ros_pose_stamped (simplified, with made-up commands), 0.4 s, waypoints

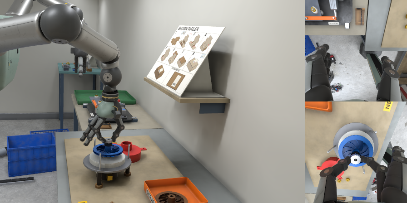R 494 -237 168, 0 0 -100, -96 -28 0, 19, tips 0 -20 144, 23 91 139, 0 16 146, -23 90 139. L 399 392 312, 0 0 -100, 0 -100 0, 126, tips 0 76 145, 23 -74 147, 0 -74 147, -23 -74 147. Base. Camera 372 -1280 572, 25 94 -23, 97 -24 8
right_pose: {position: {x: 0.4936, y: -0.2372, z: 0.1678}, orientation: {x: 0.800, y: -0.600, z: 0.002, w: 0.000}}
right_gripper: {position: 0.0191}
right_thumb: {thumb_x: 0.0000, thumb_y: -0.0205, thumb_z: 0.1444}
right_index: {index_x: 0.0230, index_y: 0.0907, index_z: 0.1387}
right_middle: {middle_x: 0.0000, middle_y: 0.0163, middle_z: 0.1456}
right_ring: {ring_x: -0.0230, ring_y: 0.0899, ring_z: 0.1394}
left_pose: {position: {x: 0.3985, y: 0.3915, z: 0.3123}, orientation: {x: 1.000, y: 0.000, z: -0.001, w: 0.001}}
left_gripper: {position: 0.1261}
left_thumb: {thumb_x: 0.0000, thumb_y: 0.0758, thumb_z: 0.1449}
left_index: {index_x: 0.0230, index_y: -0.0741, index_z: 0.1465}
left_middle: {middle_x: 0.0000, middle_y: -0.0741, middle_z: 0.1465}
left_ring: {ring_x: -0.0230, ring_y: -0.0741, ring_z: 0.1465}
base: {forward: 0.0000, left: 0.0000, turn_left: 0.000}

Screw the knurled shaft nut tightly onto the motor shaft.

right_pose: {position: {x: 0.4937, y: -0.2374, z: 0.1687}, orientation: {x: 0.649, y: -0.761, z: 0.002, w: 0.001}}
right_gripper: {position: 0.0043}
right_thumb: {thumb_x: 0.0000, thumb_y: 0.0041, thumb_z: 0.1331}
right_index: {index_x: 0.0230, index_y: 0.0801, index_z: 0.1444}
right_middle: {middle_x: 0.0000, middle_y: -0.0179, middle_z: 0.1267}
right_ring: {ring_x: -0.0230, ring_y: 0.0884, ring_z: 0.1404}
left_pose: {position: {x: 0.3984, y: 0.3916, z: 0.3123}, orientation: {x: 1.000, y: 0.000, z: 0.000, w: 0.001}}
base: {forward: 0.0000, left: 0.0001, turn_left: 0.000}
